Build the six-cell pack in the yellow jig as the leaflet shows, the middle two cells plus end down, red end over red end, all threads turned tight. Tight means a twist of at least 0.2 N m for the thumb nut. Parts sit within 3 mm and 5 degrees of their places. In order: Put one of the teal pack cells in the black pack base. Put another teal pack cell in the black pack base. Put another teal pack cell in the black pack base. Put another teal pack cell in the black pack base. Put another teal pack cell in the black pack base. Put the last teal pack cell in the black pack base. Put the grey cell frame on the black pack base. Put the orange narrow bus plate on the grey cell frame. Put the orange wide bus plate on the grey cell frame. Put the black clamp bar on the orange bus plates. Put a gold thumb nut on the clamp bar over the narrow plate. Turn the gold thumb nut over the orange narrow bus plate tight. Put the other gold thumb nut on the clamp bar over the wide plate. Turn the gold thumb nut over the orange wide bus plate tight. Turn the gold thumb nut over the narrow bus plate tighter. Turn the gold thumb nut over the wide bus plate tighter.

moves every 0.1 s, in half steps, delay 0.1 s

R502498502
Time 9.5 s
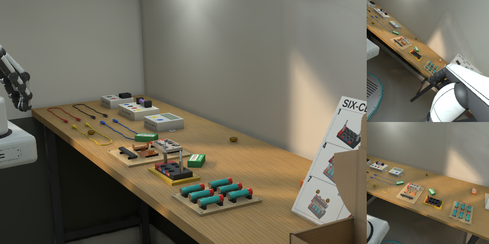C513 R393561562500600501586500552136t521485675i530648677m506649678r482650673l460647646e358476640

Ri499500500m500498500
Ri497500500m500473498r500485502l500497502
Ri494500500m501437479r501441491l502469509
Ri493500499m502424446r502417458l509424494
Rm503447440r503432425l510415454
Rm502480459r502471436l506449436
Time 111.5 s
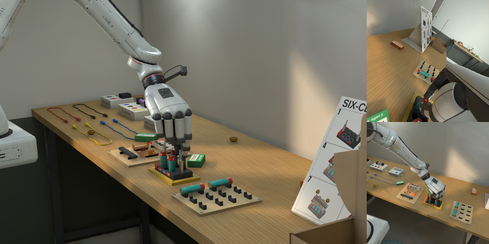C513 R495619664508600497541494409004t522548677i522584679m509563595r486559584l469558576e400483681

hold
hold
hold
Rt500503499i501498499
Rt501500500i500499500
R498496500t500499500i500501500
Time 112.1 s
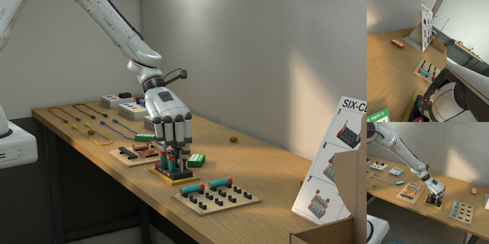C513 R495621664508600497541494409004t522548677i523584678m509563595r486559584l469558576e401484681

Rt500498500i499502500
Rt500498500i500502500
Rt500497500i500503500
Rt500492500i499508500m500500503r500500503l500499502
Rt500488500i499513500m500499507r500501504l501498504
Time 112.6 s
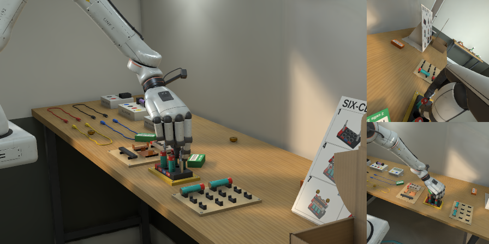C513 R495621664508600497541494409009t522544677i522587679m509563595r486559584l469558576e401484681

Rt499491500i499510500m499499507r500501505l501498504
Rm499498505r500500503l501498504
Rm500500503r500500503l500500502
Rm500500503r500499502l501500503
Rt500497500r500499502
Rt499496500r500499502
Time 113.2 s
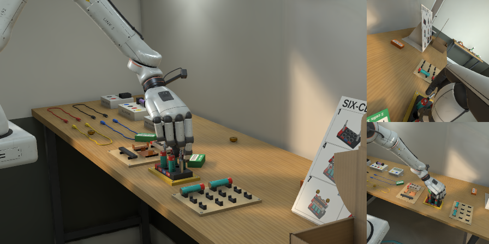C513 R495620664508600497541494409022t522536676i521599679m509561605r486559592l470555584e401484681

R498498500r500499502
R498496500l500501501
R498482500t499496500r500499501
R498464502t499496500
R499440496
R499420487500500498500t500501500
R502428462502498498500t501502500
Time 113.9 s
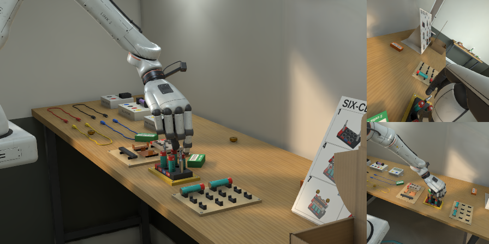C513 R495613664508600497541493409027t521532676i521599679m509561605r486557594l470556585e397481680

R506458424505498497500
R511486398507498495500
R511498390508498493500t500501500
R510512396506498493500
R509532400506498493500
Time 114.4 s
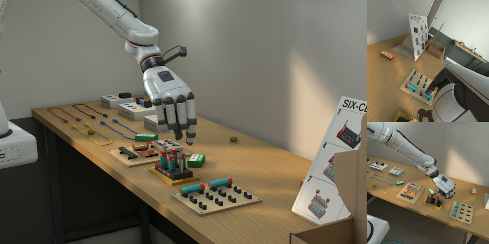C513 R497603644511599502543497410025t521534676i521599679m509561605r486557594l470556585e390477671

R508554414506500493500i500499499
R506566434504500493500
R503564456503498495500
R501548474
R499528485
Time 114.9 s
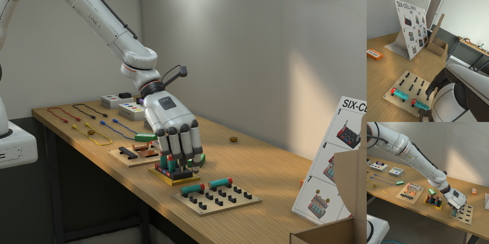C513 R500617625516598508545501411024t521534676i522598678m509561605r486557594l470556585e398482662

R499512494498502498500
hold
R498498502
hold
R500506502
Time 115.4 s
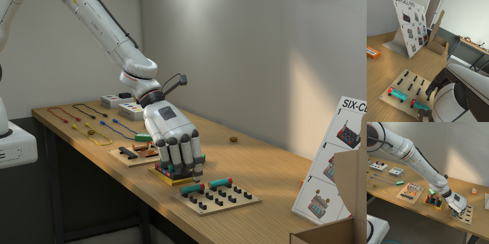C513 R500621622517598508544500410024t521534676i522598678m509561605r486557594l470556585e401483661

R500518500
R500528500t500504500i500496500
R500532500500498500500t500510500i500490500
R500530500t500511500i500489500
R498526500t500510500i501490500
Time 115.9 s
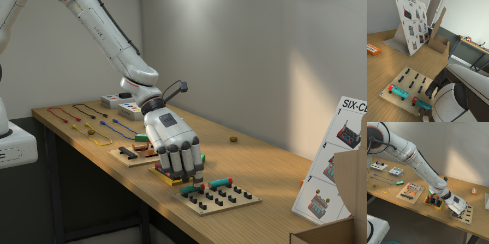C513 R500627622517598508545500411018t521538676i522594678m509561605r486557594l470556585e404486660

R498516500t500499500i500499500r500500499l500500499
R498508502t500499500i500499500m500500498r500500498l500500498
Rt500499500i500499500
Rt500502500m500500498r500500498
Rt500504500i500498500m500500502r500500502l501500501
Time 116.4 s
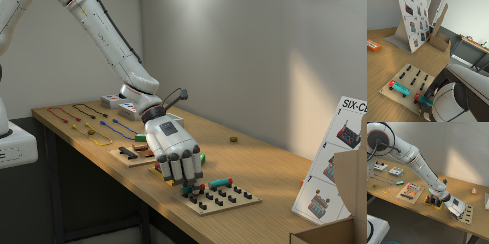C513 R500631622517598508545500411009t521544676i522586678m509562604r486557592l470556583e407488659

Rt500501500i500499500m500500501r500500501
Ri500499500l501500500
Rt500501500i500498500m500500498r500500498l500500499
Rt500501500l500500498
hold
Rt500502500m500500499
hold
Ri500498500
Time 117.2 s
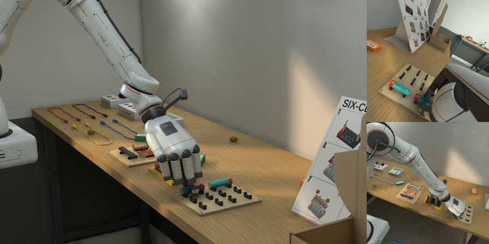C513 R500631623517598508545500411005t521547677i522584678m509562602r486557591l470556582e407488659

Ri500498499
hold
R494498499
R492498498i500499500
R489498496
R489498496
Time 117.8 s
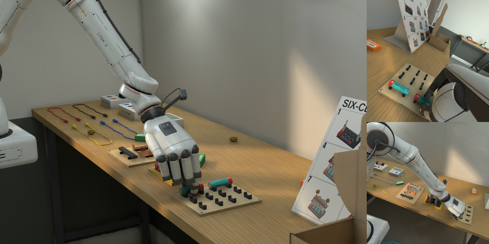C513 R499631622517598508545500411005t521547677i522584678m509562602r486557591l470556582e406488659

Rt500501500i500499500
R496496499t500499500i500500499
R492490498t500498500i500501500
R487484495t500498500i500502500
R479488492t500498500
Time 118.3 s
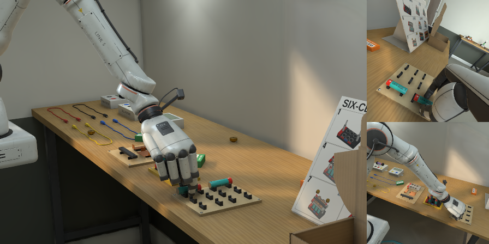C513 R498630621517598508545500411006t521545677i522584678m509562602r486557591l470556582e405487659

R476496489t500499500i499503500m500500501r500500501l500500501
R479508492t500501500m500500502r500500502l500500502
R485514495m500500502
R493510496m500500502
Ri500501500r500500501
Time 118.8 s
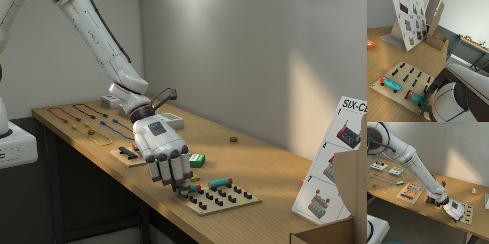C513 R493630619517598508545500411009t521544677i522587678m509562604r486557593l470556584e403485658

hold
hold
Rt500504499i500497500
Rt500507499i500495500
Rt500506500
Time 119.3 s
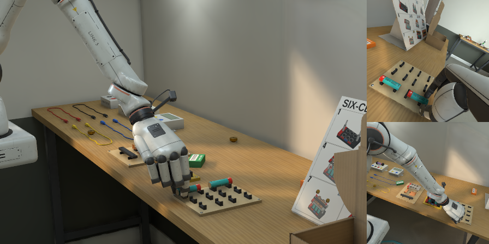C513 R493631619517598508545500411006t521547677i522586678m509562605r486557594l470556584e403485658

Rt500500499i500498500
Rt500500499i500498499m500500499r500500499
R498500502m500500498r500501498l501500499
Ri500499499m500500497
Rl500500498
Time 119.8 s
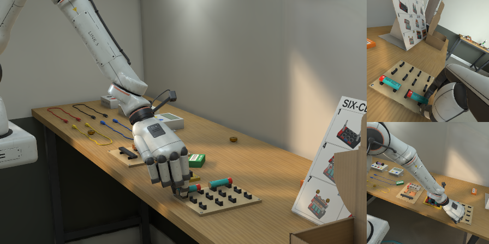C513 R493631619517598508545500411005t521547676i522584678m509562605r486557593l470556584e403485658

Rr499500499
hold
hold
R500486500
R500470500r500500499
R498450502
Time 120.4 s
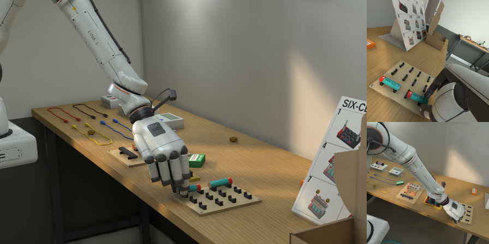C513 R493629619517598508545500411005t521547676i522585678m509562603r486557591l469556582e403485658

R496440501
R498436502
R498440500
R500452500
R500470502
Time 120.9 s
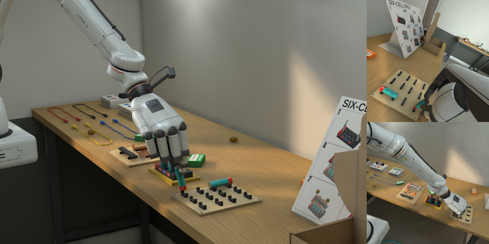C513 R493614619517598508545500411005t521547676i522585678m509562603r486557590l469556582e393479661

R500484502
hold
R498498500t501502500
hold
Rt500503500i500498500m500500499
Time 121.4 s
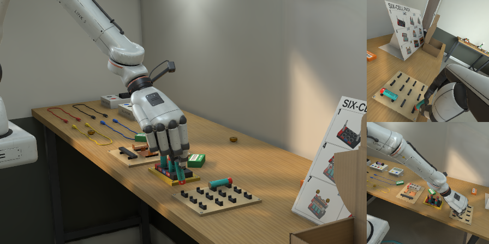C513 R493611619517598508545500411005t522547676i522585678m509562603r486557590l469556582e390478662

R499494506502506500500t500505499i500496499m500500496r500501498l501501498
R497490514502514502500m500500495r500501496l501501497
R497482524501522504500t501505499i501495499m500500496l501501497
R495478532503528507500m500500496r500501496l500501497
R494476538502532509500
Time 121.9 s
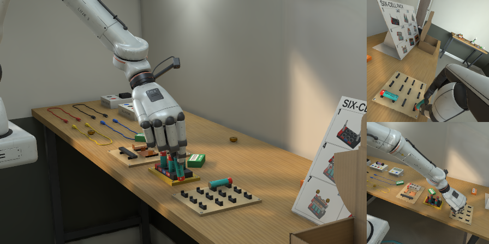C513 R492609622516598507533502406004t522548677i522584678m510562598r486558587l470557579e390478663

R494476540502536509500m500500497l500500498
R493476542502538509500
R493476542504536509500
R493478543504536509500
R493480543502536509500
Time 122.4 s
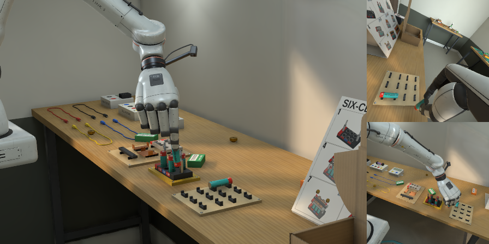C513 R490602633511599505500505400004t522548677i523584678m510563594r486559585l469557576e393478669

R493482543500536510500
R493484542500538510500
R495486544502538509500
R493488543503536507500
R493490543500538508500
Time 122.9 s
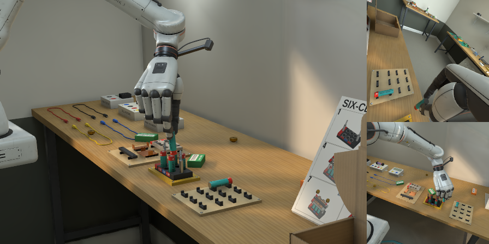C513 R489598645505600502465504406004t522548677i523584678m510563594r486559585l469557576e400482673

R493494543498538508500
R493498545498538508500
R493498545501538506500
R493498545499538506500
R491500545499536506500
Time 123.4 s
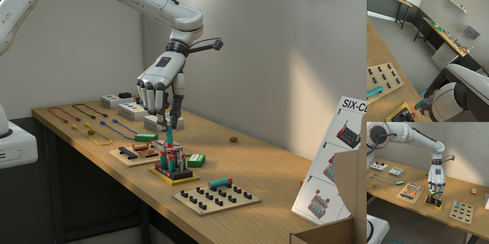C513 R487596657500600499434499425004t522548677i523584678m510563594r486559585l469557576e410489677

R491508545499534506500
R494518540499530504500
R495530525500518502500
R496534511500508502500
R497522504
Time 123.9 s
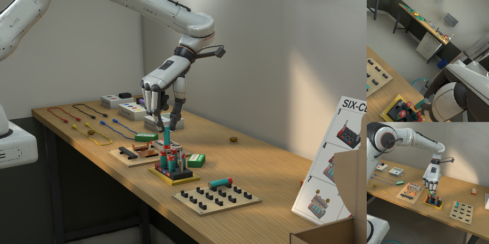C513 R485601666496600497418495443004t522548677i523584678m510563594r486559585l469557576e417496680

hold
hold
hold
R496514497502500498500
R495530497
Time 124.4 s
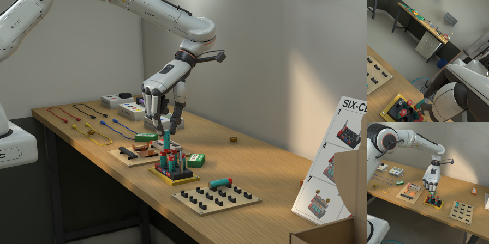C513 R485603667496600498418495443004t522548677i523584678m510563594r486559585l469557576e419498680

R495542497500500498500
R498546500
R498538500
R498528500
R498520500
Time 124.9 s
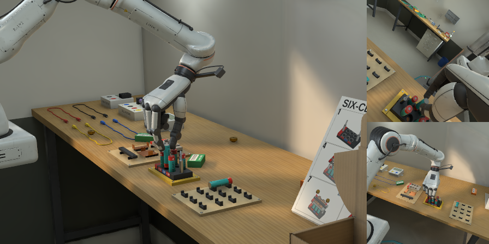C513 R485615666496600498418496443004t522548677i523584678m510563594r486559585l469557576e421501680

R498520500
R498520500
R498520500
R498512500
hold
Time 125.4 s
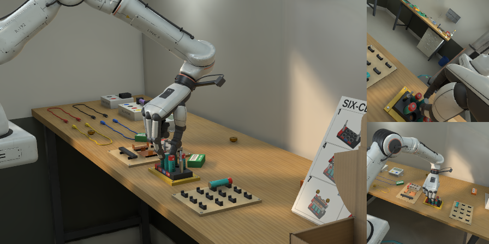C513 R485621666496600498418496443004t522548677i523584678m510563594r486559585l469557576e424503680

hold
Rt501504499i500497499r500501499
Rt500501500i500499500r500500499
Rt500499500i500501500r500499500
Rt500499500i500501500r500500501
Rt500498500i500502500
R498498500t500498500i500503500
Rt500495500i499506500m500500502r500499501l500500501
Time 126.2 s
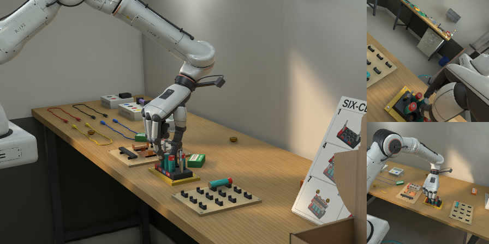C513 R485621666497600498418496443007t522546677i523586678m510563594r486559585l469557576e424503680

Rt500490500i499511500m500500503r500500503l501498503
Rt500490500i499511500r500501505l501497504
Rm499500503r499501505l501498504
Rm499500503r500500503
Rm499500503r500499502l501500502
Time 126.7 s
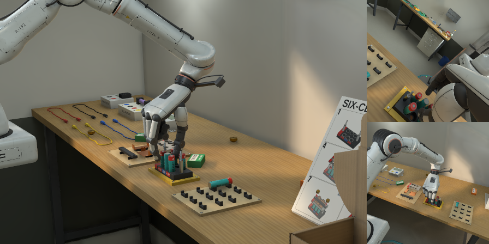C513 R485621666497600498418496443024t521535677i522598678m509562598r486559590l470555580e424503680

Rm500500503r500499502l500500502
Rm500500503
Rm500500503r500499502l500501502
R498496500m500500503
R498490500m500500503
R498470500
R501452496500496500500
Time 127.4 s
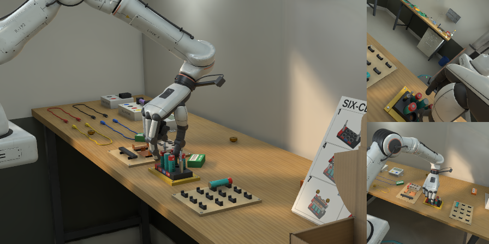C513 R485620666497600498418496443025t521534677i522599678m509562604r486557594l470555584e423503680

R511450486500484498500
R522458474501472496500
R529472467503466496500
R532484466503464495500
R532492466501462494500
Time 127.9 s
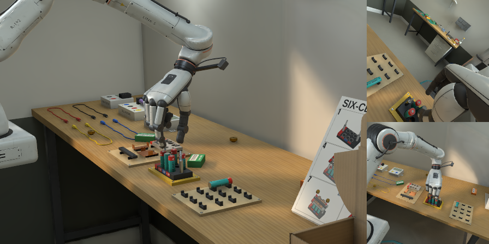C513 R489609662499600500429499429025t521534677i522599678m509562605r486557594l470555584e419497679

R532494466499462494500
R532496464500462492500
R532496464502462492500
R532496464500464492500
R534498464500464492500
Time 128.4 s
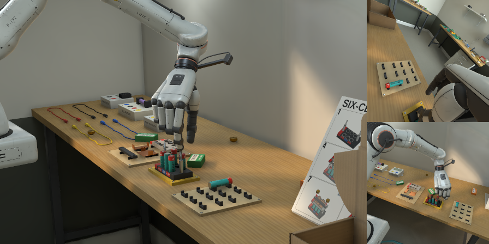C513 R498608653503600502455503411025t521534677i522599678m509562605r486557594l470555584e415493676

R534500466500462492500
R530500465498462491500
R529504467498464489500
R529508469498464489500
R527514469498464489500
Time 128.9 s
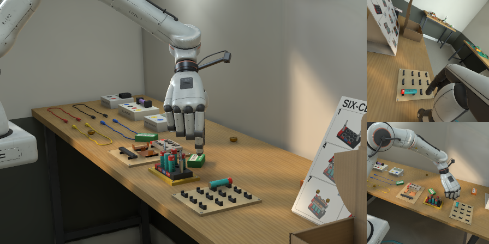C513 R508609644508600504489505401025t521534677i522599678m509562605r486557594l470555584e411490672

R525518470498464489500
R522526472498464489500
R521532476498464489500
R517532479496466491500
R514528482496470491500
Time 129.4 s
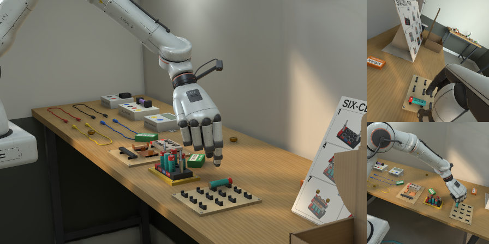C513 R516615635514599507527503404025t521534677i522599678m509562605r486557594l470555584e410490667

R510522490498478491500
R506516493499488494500
R500508498501494496500
hold
hold
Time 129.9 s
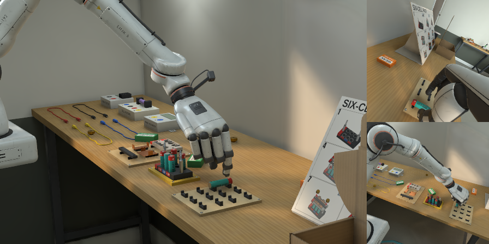C513 R519621632517598508544500410025t521534677i522599678m509562605r486557594l470555584e411491664

R498498500
R498500500
R498512500
R498524502t500504500i500496500
R498530502t500509500i500490500
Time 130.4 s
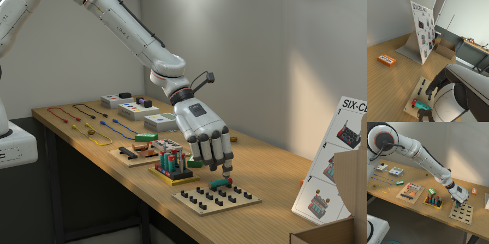C513 R519623632517598509544500410025t521534677i522599678m509562605r486557594l470555584e412491664

R498528502t500513500i501487500
R496526499t500502499i500497499
R498522500t500502499i500497499m500500499r500500499l501500499
R498512500t500504500i500496500m500500501r500499500l501500500
Rt500503500i500497500
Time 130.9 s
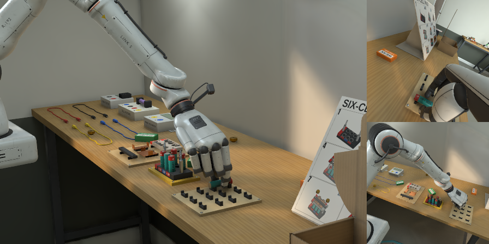C513 R519631632517598509544500410010t521544676i522589678m509562605r486557593l470555584e416495664

R498496500t500504500i500497500m500500501r500500501l500500501
Rt500501500m500500499r500501499l500501500
Rm500500498l500500499
Ri500498500m500500497r500500498l500500498
Rt500501500r500500498
R494498499
R490500498t500502499i500498499
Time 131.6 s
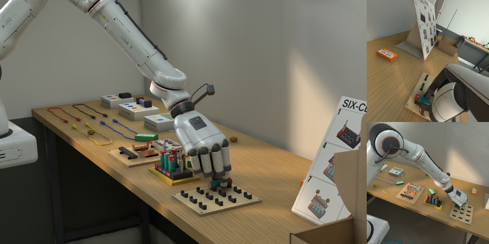C513 R519630632517598509544500410005t522547677i522585678m509562603r486557591l470556583e416495664

R489500496t500503499m500500499
R489498496t500502500i500499500
Rt500501500m500499500
R496494499t500499500i500501500m500500501
R492490498t500498500i500502500
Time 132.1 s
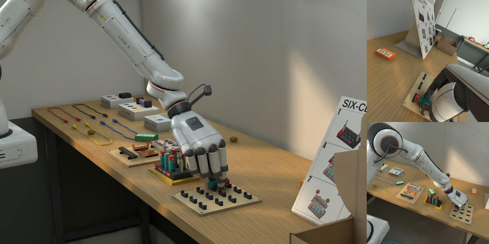C513 R517630631517598509544500410005t522547677i522585678m509562602r486557591l470556583e415494663

R487484495t500497500i500503500
R479488492t500498500i499503500
R476496489m500500501r500500501l500500501
R478508489r500500502l500500502
R485512493t500501500m500500502
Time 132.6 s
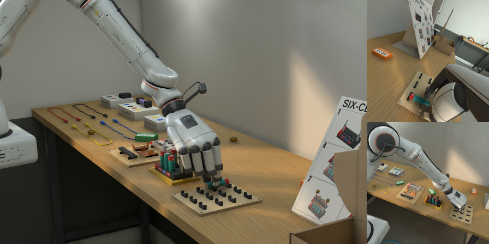C513 R513629629517598509544500410009t521544677i522587678m509562604r486557592l469556583e412492663

R492508498
R496502499r500500501
Rl501500500
Rt500503500i501497500
Rt500505500i501494500
Rt500505500
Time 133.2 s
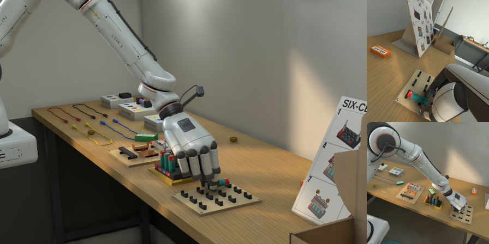C513 R512631628517598509544500410008t522545677i522588678m509562606r486557594l470556584e412492662

Rt500501500i500499500
Rt500501499i500498499m499500499r500500499l500500499
R498500502m500500498r500500498
Rm500499497l500500498
Ri500499500r500500498
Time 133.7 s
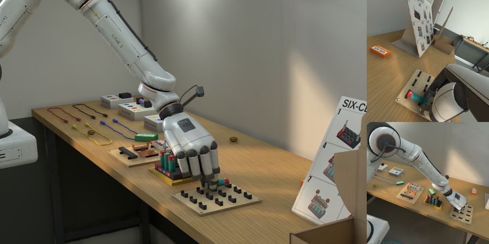C513 R512631629517598509544500410005t522547677i522584678m509562604r486557592l470556584e412492662

hold
hold
R498486500
R498470500
R498450500
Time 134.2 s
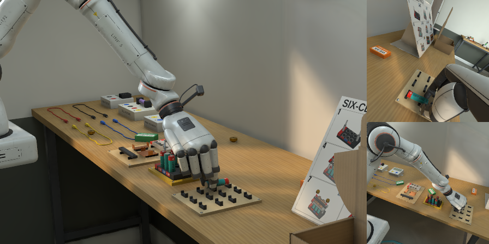C513 R512630629517598509544500410004t522548676i522585679m509562603r486557591l470556582e412491662

R498438502
R498434502
R498440502
R498454500
R498468500t500503500i500498499m500500499
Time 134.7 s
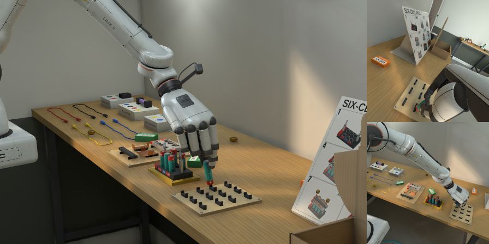C513 R512614629518598509544500410004t522548676i522584679m509561603r486557591l470556582e404485664

R498484500
hold
Rt500502499
hold
R498496502t500503499i500497499r500500499l500500499
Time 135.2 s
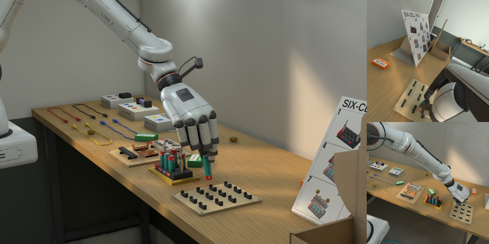C513 R512611629517598509544500410003t521548677i522584678m509562602r486557591l470556582e402484664

R494490511500506502500t500505499i501495499m500500497r499501497l500501497
R489484522500512502500m500500496r500500496l501501497
R484474536502522502500m500500495r500501496l501501497
R478468546502528502500t501505499m500500496r500501497l500501497
R474464556503532505500m500501496r499501497
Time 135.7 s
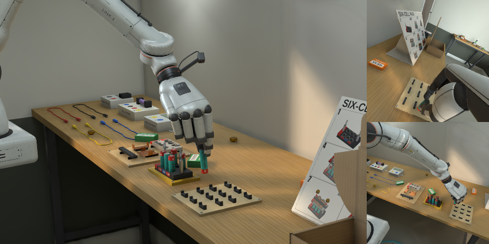C513 R509607634517598507533501406003t521549677i523583678m509562597r486558587l470557578e400483667

R473464560503536505500
R472464564503536505500
R470470563503536505500
R470476563503536505500
R470482567503538505500
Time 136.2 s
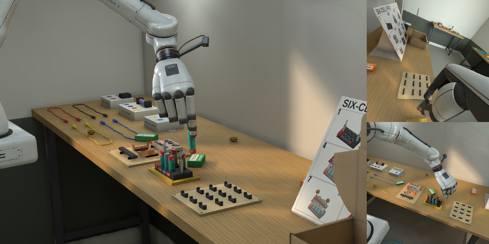C513 R502598650517599503500503400003t521549677i523583678m509563594r485558585l469558577e397481674

R469490569503538505500
R470496567503536505500
R473506562503532505500
R476518554504526503500
R485530534504514503500
